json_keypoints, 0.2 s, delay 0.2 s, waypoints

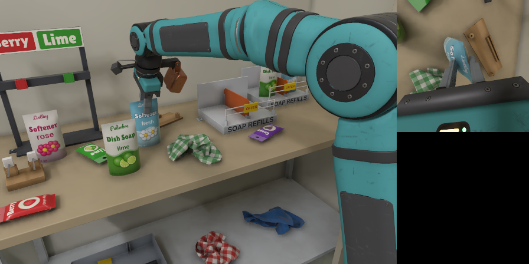R 809 215 131, 33 7 -94, 94 5 34, 27. Base. Camera -64 383 457, 84 -33 -43, -38 -93 -2
{"arm": {"points": [769.0, 206.4, 244.0, 786.6, 213.7, 123.2, 831.0, 216.2, 139.1]}, "base": [0.0, 0.0, 0.000]}

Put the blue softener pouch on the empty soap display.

{"arm": {"points": [769.7, 207.1, 244.1, 789.3, 214.0, 124.2, 828.4, 216.0, 137.8]}, "base": [-0.1, 0.1, 0.000]}
